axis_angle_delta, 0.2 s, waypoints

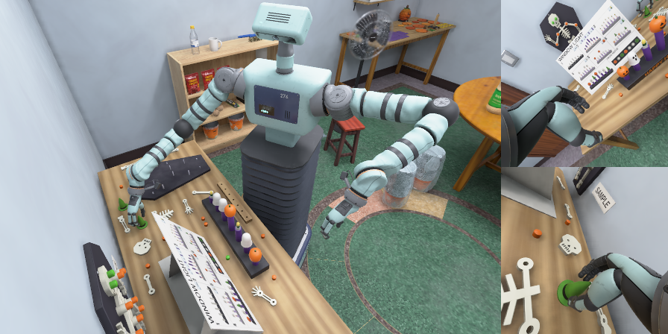R 559 -393 39, 0 1 -100, 98 22 0, 35, tips 12 14 105, 20 62 105, 5 63 106. L 416 347 252, 0 0 -100, -91 42 0, 45, tips 13 -10 104, 20 -68 106, 5 -68 105. Base. Camera 994 382 957, -67 -37 -65, -47 88 -2

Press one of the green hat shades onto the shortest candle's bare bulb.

right position: 0.0 0.0 -1.9; rotation: -0.85 -0.47 -0.23 0.2; gripper: 2.7; thumb: 0.0 0.3 0.0; index: 0.0 -0.4 0.0; middle: 0.0 -0.5 0.0
left position: 0.0 0.0 0.0; gripper: 4.5; thumb: 0.0 0.0 0.0; index: 0.0 0.0 0.0; middle: 0.0 0.0 0.0
base: 0.0 0.0 0.0
